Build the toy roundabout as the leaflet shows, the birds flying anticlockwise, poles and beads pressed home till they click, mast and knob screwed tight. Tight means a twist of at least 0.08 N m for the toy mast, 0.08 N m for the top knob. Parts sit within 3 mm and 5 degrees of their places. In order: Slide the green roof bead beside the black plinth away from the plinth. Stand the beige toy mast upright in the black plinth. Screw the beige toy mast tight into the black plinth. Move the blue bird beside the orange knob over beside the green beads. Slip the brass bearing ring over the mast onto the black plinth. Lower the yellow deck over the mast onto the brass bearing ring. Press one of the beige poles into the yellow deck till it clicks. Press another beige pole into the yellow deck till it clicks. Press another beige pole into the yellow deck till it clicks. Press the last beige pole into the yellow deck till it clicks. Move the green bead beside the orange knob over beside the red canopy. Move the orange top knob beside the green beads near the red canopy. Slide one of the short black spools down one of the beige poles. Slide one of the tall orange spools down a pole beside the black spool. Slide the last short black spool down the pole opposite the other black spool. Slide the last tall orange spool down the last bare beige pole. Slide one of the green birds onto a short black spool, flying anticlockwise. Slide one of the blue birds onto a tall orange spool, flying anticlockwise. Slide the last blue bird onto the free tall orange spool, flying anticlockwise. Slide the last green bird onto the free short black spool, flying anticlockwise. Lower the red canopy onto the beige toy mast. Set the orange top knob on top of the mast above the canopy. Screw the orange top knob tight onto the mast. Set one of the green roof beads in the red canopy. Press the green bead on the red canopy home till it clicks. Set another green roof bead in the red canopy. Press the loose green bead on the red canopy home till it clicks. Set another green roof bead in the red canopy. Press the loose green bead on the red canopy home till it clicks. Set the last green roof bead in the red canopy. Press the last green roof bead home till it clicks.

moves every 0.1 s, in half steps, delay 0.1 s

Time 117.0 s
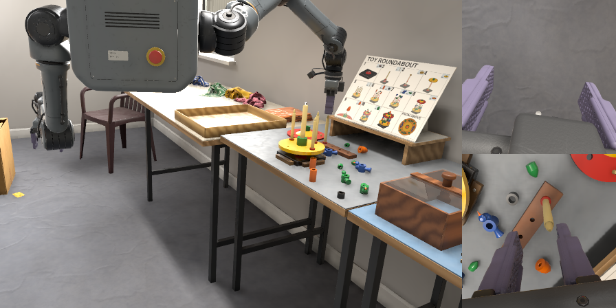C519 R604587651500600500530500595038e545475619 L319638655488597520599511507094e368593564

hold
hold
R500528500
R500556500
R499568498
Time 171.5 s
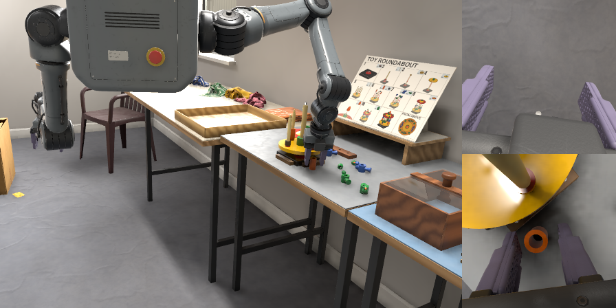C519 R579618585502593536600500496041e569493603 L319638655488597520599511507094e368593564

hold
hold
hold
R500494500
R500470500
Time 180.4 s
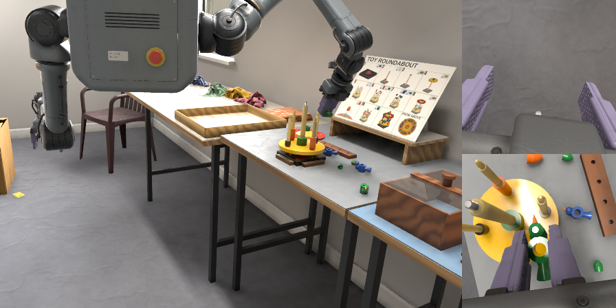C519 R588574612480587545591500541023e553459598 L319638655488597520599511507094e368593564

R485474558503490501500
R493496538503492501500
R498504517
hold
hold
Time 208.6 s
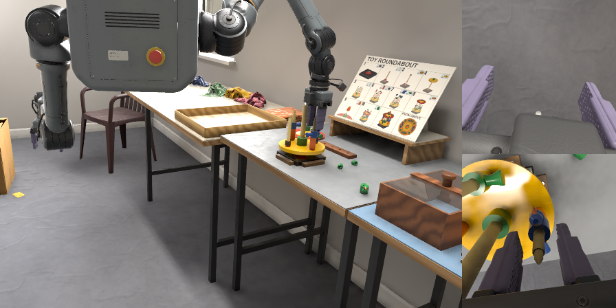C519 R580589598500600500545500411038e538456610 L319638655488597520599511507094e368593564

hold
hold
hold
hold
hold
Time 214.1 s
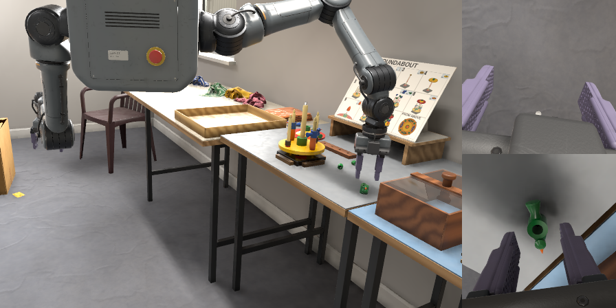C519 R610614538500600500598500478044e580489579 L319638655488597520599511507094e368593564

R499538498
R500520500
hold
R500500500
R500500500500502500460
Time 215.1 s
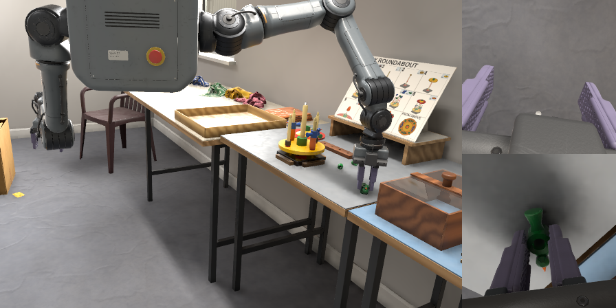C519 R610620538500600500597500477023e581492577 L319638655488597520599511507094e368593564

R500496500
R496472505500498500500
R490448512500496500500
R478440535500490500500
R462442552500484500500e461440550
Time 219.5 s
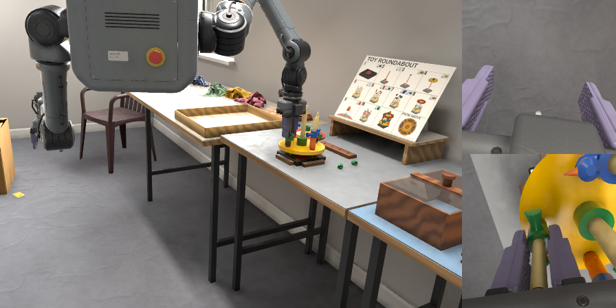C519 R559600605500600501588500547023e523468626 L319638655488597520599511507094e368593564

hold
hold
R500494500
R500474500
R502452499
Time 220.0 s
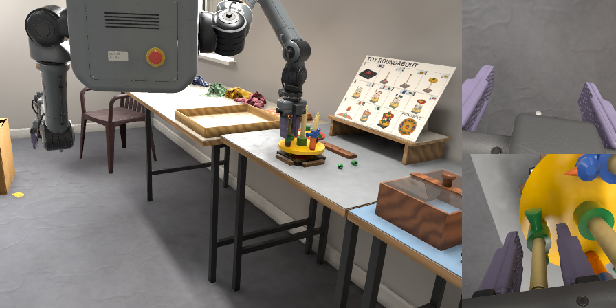C519 R559599604500600501588500547038e522466625 L319638655488597520599511507094e368593564

R502450499
R502460499
R500478500497500499500
hold
R501500502500500500500
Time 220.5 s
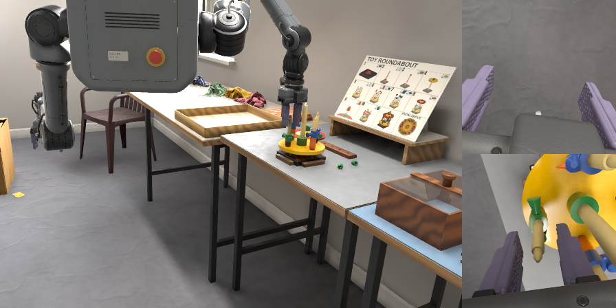C519 R559589604500600500588500547038e516460622 L319638655488597520599511507094e368593564

R500500500500500500462
hold
hold
hold
hold
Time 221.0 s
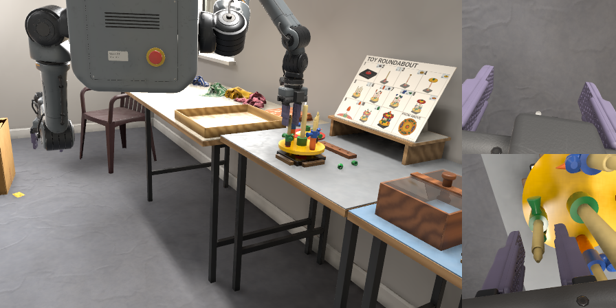C519 R559589604500600500588500547019e516460622 L319638655488597520599511507094e368593564

hold
hold
R500496500
R500494500
R503500501e507496496
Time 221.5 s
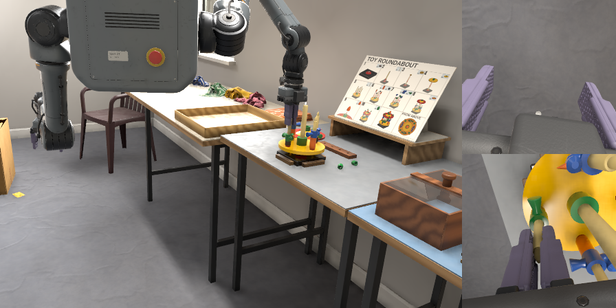C519 R559589604500600500588500547010e516460622 L319638655488597520599511507094e368593564

R501510502
R500516500
R500518500
R500518500
hold
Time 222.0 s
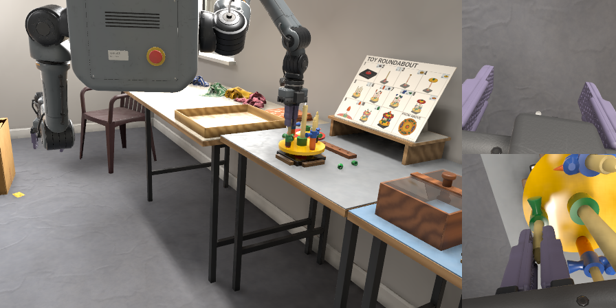C519 R559590604500600500588500547010e517460622 L319638655488597520599511507094e368593564

hold
R500508500
R500500500500500500518
hold
hold
hold
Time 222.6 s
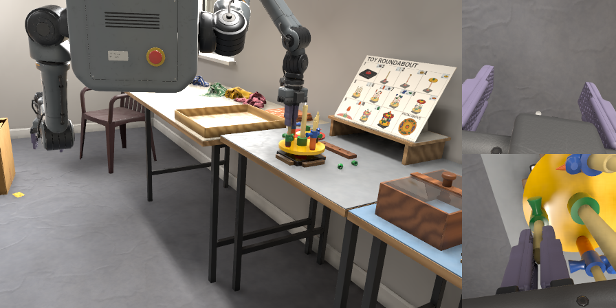C519 R559589604500600500588500547012e517460622 L319638655488597520599511507094e368593564

R500502500
hold
R500494500
R500464500
R500432500500500500506
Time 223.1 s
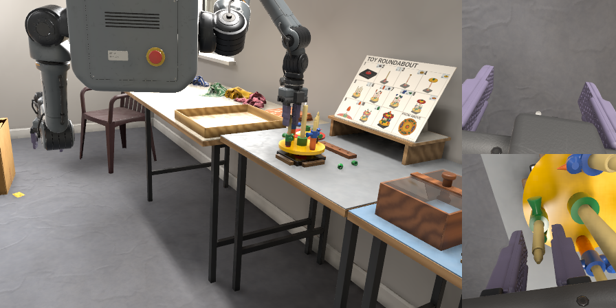C519 R559588604500600500588500547028e517460622 L319637655488597520599511507094e368593564

R500410500e448438453
R500398500500500500513e438436443
R500396500e435444442
R500404500500500500503e439456446
R500424500e455470458
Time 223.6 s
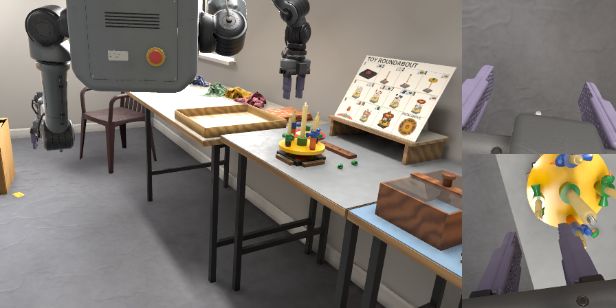C519 R559560604501600500588499547044e498442606 L319637655488597520599511507094e368593564

R500450500e471482472
R500474500
hold
hold
hold
B502496500
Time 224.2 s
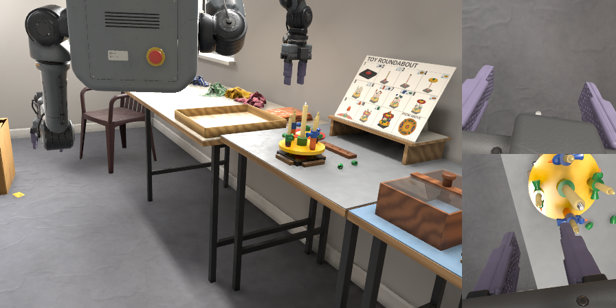C519 R559553604500600500588500547044e494440602 L319638655488597520599511507094e368593564

B507485501
B513472502
B516464502
B515466501
B510477501
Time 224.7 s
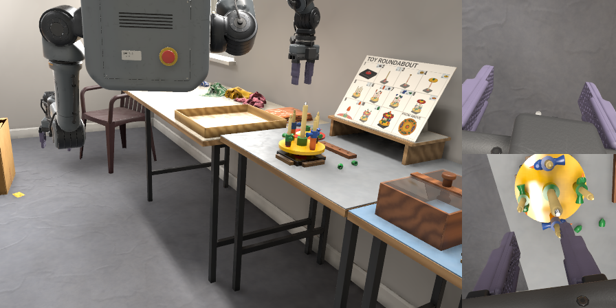C519 R569553610501600500588499547044e504440608 L329638660488597520599511508094e378593569

hold
hold
hold
hold
hold
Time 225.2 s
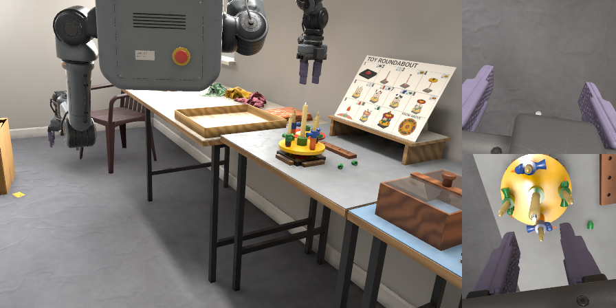C519 R574553613500600500588500547044e509440611 L333637662487597520599511508094e384593572

hold
hold
hold
hold
R506518528
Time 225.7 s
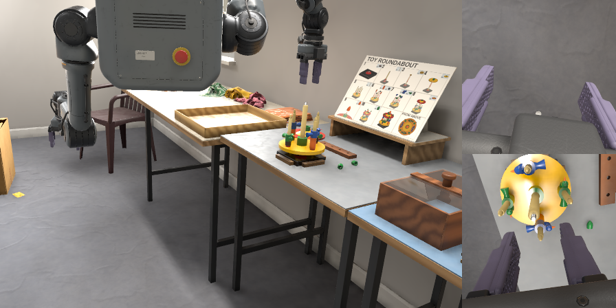C519 R574553613500600500588500547044e510440611 L334638662487597520599511508094e384593572

R513540559500500500503
R518552576
R521556586500500500505e544536544
R520560589e546540543
R521560591e541544544
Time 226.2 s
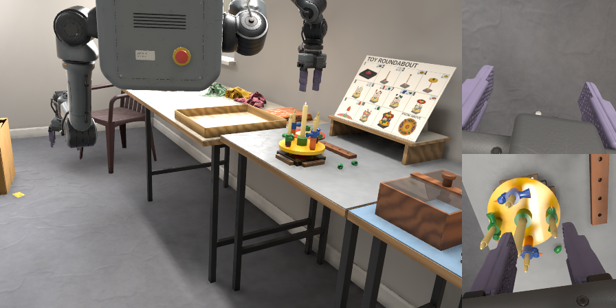C519 R579565631500600499588500547049e520449623 L334638662487597520599511508094e384593572

R520560592e541550542
R520560592502500499503e540552540
R521560591e540556537
R521560591e541560535
R521560591e539566536
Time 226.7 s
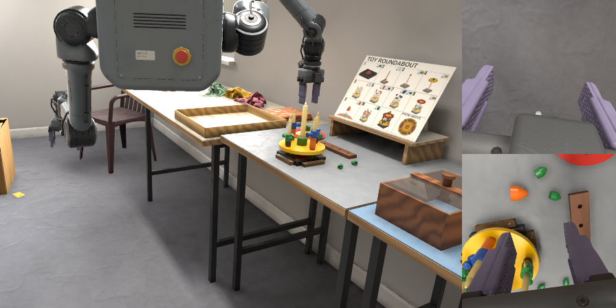C519 R584582656500600500588500547052e531464633 L334638662487597520599511508094e384593572

R523560590502500499503e529580541
R524560592e519598544
R521560591e518606538
R520556584e524604528
R518552576e532600517
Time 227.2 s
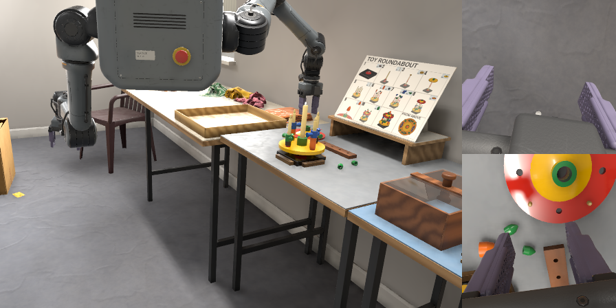C519 R589598681500600500588500547055e538490643 L334638662487597520599511508094e384593572

R513540559e529582507
R510526540502500499503e522556502
R506512520e514530497
hold
R500500500500500500500
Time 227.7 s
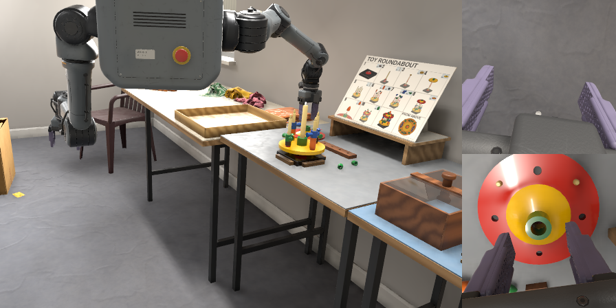C519 R592606693500600500588500547058e543502644 L334638662487597520599511508094e384593572

hold
hold
hold
hold
hold
hold
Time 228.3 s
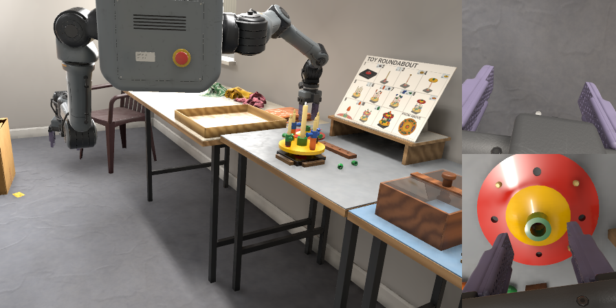C519 R592606693500600500588500547058e543503644 L334638662487597520599511508094e384594572

R498502501
hold
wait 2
R501524497e501526502
R500548496e503546501
R500552496e504550500
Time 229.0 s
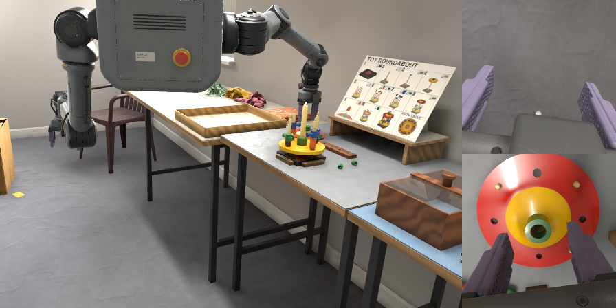C519 R592608693500600500588500547058e543505644 L334637662487597520599511508094e384594572

R499540498e504538498
R502520499e502522499
hold
hold
R500500500500500500460
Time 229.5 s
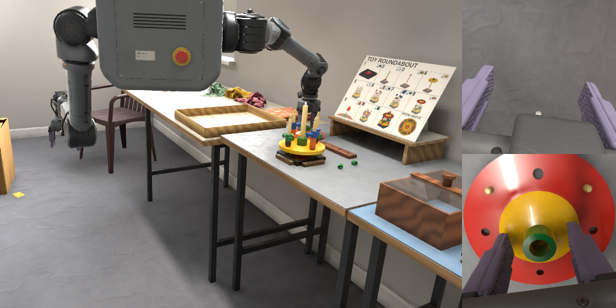C519 R592617692500600500588500547058e544513644 L334638662487597520599511508094e384593572

R500500500500500500460
R500500500500500500460
hold
R500500500500500500460
R500500500500500500465
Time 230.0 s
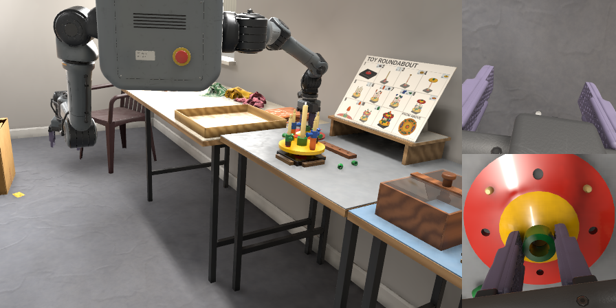C519 R592617692500600500588500547031e544513644 L334638662487597520599511508094e384593572

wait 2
R499498498
R491484496
R485468492
R480460492
R479456491
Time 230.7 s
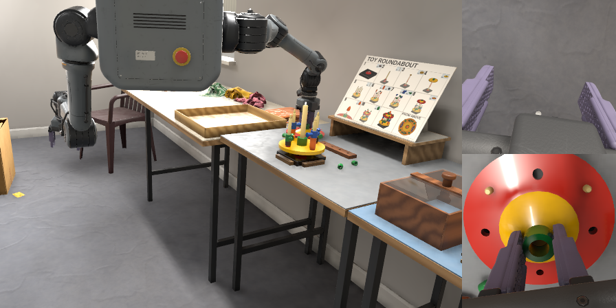C519 R590612691500600500588500547031e538508646 L334638662487597520599511508094e384593572

R482454492
R488450490
R491436480
R490424464498498501500
R488416448498496501500
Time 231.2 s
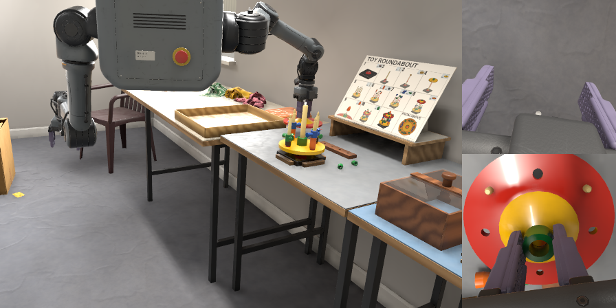C519 R586597686500600500588500547031e529496647 L334638662487597520599511508094e384593572

R487414437500494500500e450432491
R487412434500494500500
R488414431498494501500
R489418429498494501500
R486424423498494501500e465434473
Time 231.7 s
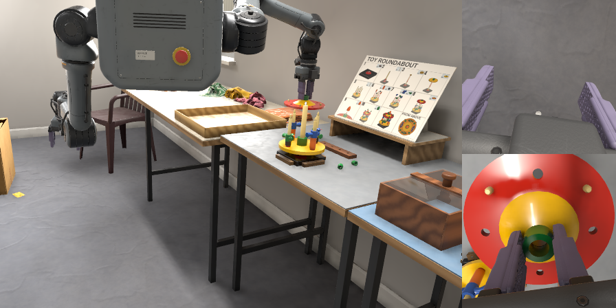C519 R582574669500600501585500552031e516479643 L334638662487597520599511508094e384593572

R483436414498494501500e466436471
R483450405498494501500e464456476
R481466397498494501500e467472481
R481480392498494501500e476464476
R481492392497494499500e482466478
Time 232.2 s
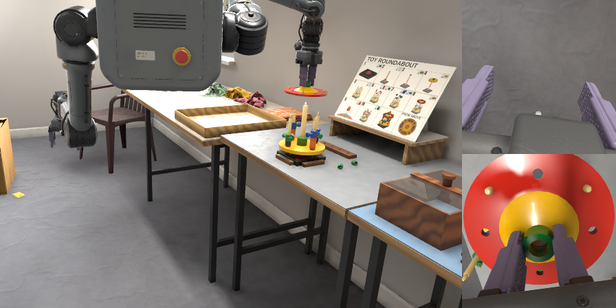C519 R578560644500600501582500557031e507466636 L334638662487597520599511508094e384593572

R481498392497494499500e486482487
R483500396e494492494
R484500406500496500500
R488500427
R491500450498498501500
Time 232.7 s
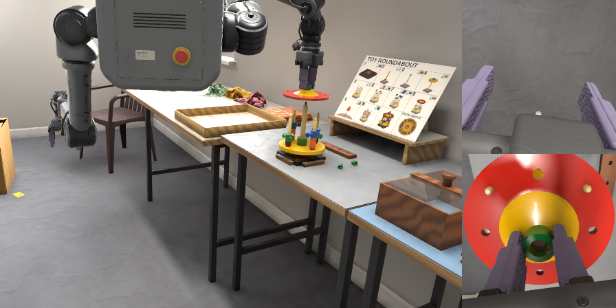C519 R573559619500600501580499560031e505463634 L334637662487597520599511508094e384593572

R497500474
hold
hold
R500500500
R500502500
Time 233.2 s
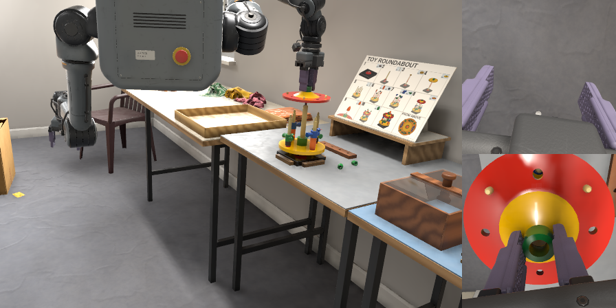C519 R572559612500600500580500561031e506463634 L334638662487597520599511508094e384593572

R502514499
R503526501
R503530501
R502530499
R500530500
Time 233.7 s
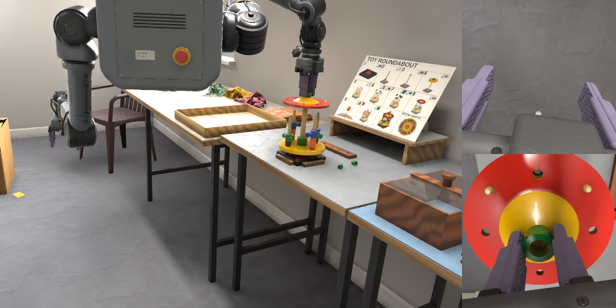C519 R573566612500600500580500561031e509467637 L334638662487597520599511508094e384593572

R500530500
R500530500
R500528500
R500528500
R500524500e508512507
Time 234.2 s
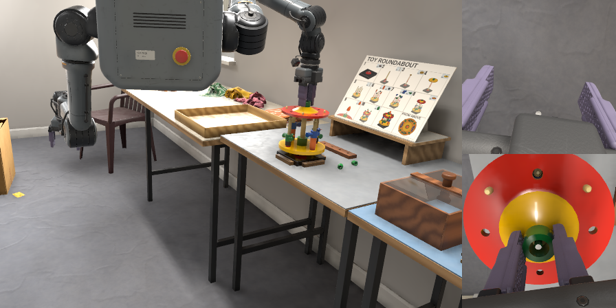C519 R573574612500600500580500561031e513472640 L334638662487597520599511508094e384593572

R500514500e505504502
hold
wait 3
R500500500500500500514
hold
hold
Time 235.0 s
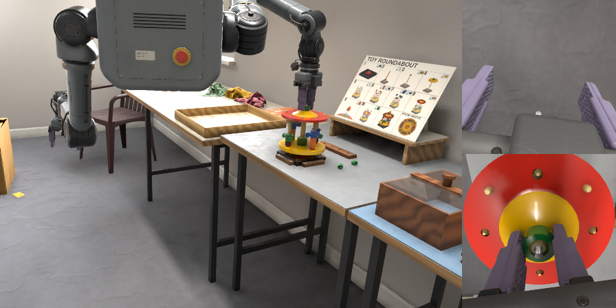C519 R573576612500600500580500561031e513473640 L334638662487597520599511508094e384593572

hold
R500494500
R501468506500496500500
R500444518498492501500
R499448546497482504500
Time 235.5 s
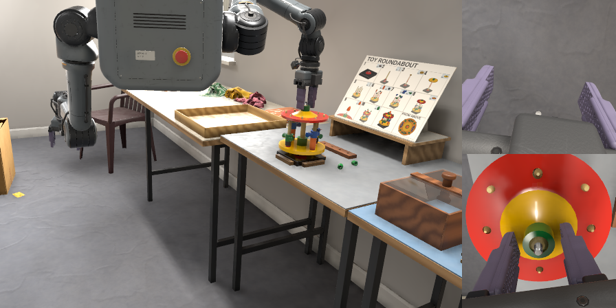C519 R573573612500600500579500561045e512471639 L334638662487597520599511508094e384593572

R500466572499472507500
R502484588500466509500e497492495
R502496589500462509500e507498501
R501506583500462509500e516506505
R499516575500464509503
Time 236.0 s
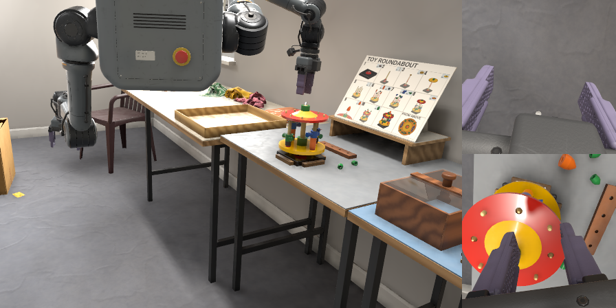C519 R573565633493600498557505582045e509468637 L334637662487597520599511508094e384593572

R502528563502464508500e530514509
R501538552503464510500e539504504
R500550538505464509500e540514508
R500560530505464509500
R498574517505464509500
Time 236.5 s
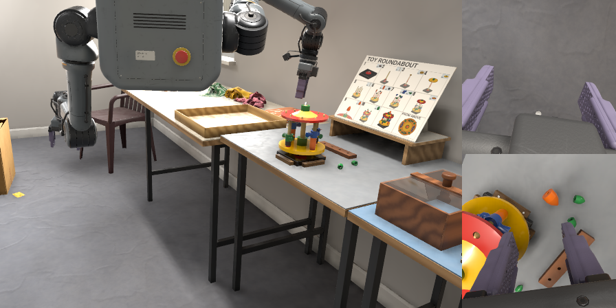C519 R573575648486599496525508597048e519474641 L334638662487597520599511508094e384593572

R498582508505464509500
R499586503506464511500
R498588501506464511500
R499586498506466508500e532560513
R497578499506470508500
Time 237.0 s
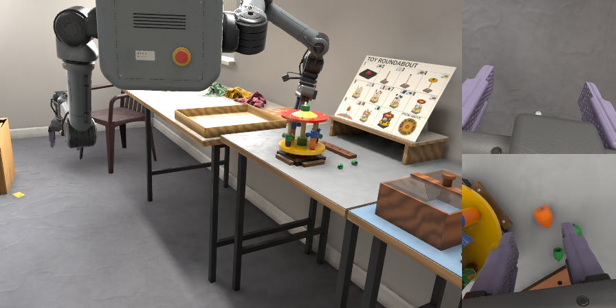C519 R573599650478597494490504599048e528491646 L334638662487597520599511508094e384593572

R498558501506478506500
R500540500505484504500
R500520500
hold
hold
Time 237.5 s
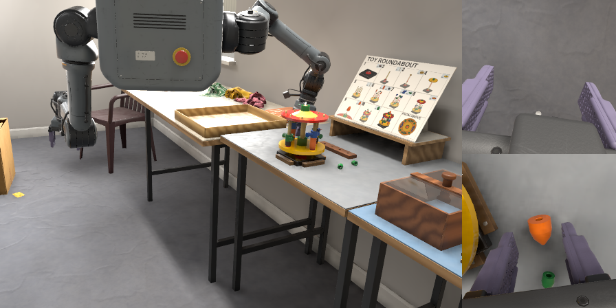C519 R572611650475597494474500597048e531499647 L334638662487597520599511508094e384593572

hold
hold
R498526501500502500500
R495552503500504500500
R493556499
R495542498
